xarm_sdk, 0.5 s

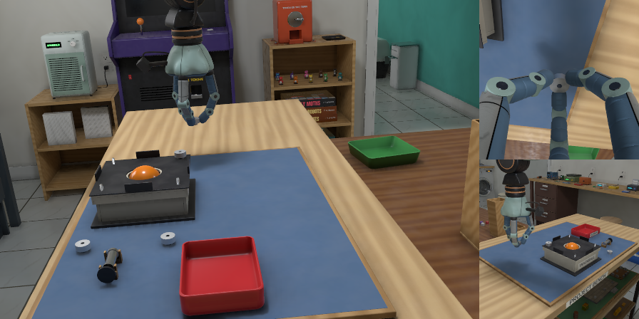R 542 213 113, -1 0 -100, 33 94 0, 16, tips 0 -15 146, 14 8 147, -14 8 147. Base. Camera 583 -799 388, 4 94 -35, 100 -7 -6
arm.set_servo_cartesian([541.9, 213.4, 112.9, -179.7, -0.6, 160.6])
arm.set_gripper_position(95)
arm.move_thumb(0.0, -15.1, 146.5)
arm.move_index(13.8, 8.4, 146.5)
arm.move_middle(-14.3, 8.3, 146.8)
base.move(0.0, 0.0, 0.0)

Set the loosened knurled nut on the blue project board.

arm.set_servo_cartesian([561.7, 230.0, 40.7, -179.8, -0.4, 115.0])
arm.set_gripper_position(8)
arm.move_thumb(0.0, -6.1, 142.6)
arm.move_index(3.7, 2.7, 141.2)
arm.move_middle(-1.3, 0.3, 139.8)
base.move(-0.1, -0.2, 0.0)
